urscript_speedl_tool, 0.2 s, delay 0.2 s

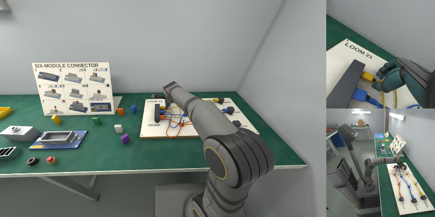R 25 430 503, -15 99 4, 27 0 96, 17, tips 13 25 105, 18 55 105, 4 55 105. Base. Camera 475, 0 66 75, 100 0 0

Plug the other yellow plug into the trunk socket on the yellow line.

speedl(in_tool([0.008, -0.001, 0.004, 0.00, 0.00, 0.00]), a=5)
rq_move(243)
set_thumb([0.000, 0.013, 0.000])
set_index([0.000, -0.014, 0.000])
set_middle([0.000, -0.011, 0.000])
set_base([0.000, 0.000, 0.00])
